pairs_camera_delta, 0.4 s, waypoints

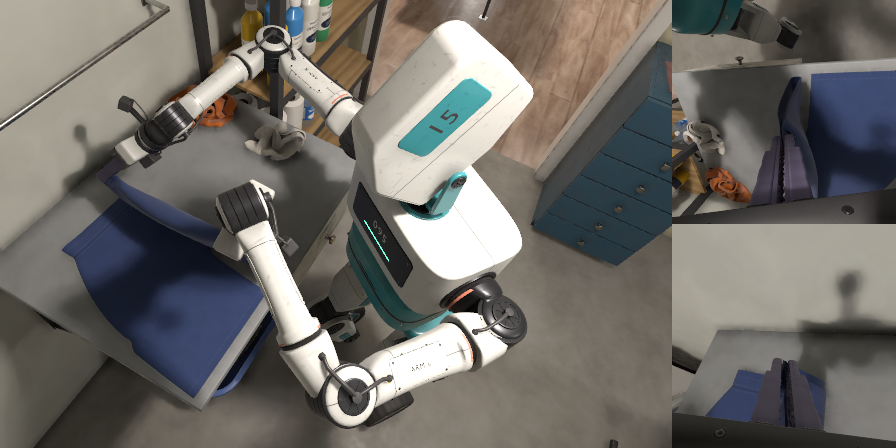R -545 -117 1076, -79 39 47, 26 -48 84, 8. L -175 16 897, -16 15 98, -44 88 -21, 3. Base. Camera 1201, 12 -54 -83

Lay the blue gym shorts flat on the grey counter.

R: position x=-38 y=+73 z=-2 rotation rx=-3.6 ry=+7.5 rz=-0.9 grip=-1 | L: position x=-71 y=+139 z=-1 rotation rx=+0.6 ry=-1.8 rz=-14.1 grip=-3 | base forward=+0 left=+0 turn_left=+0.0
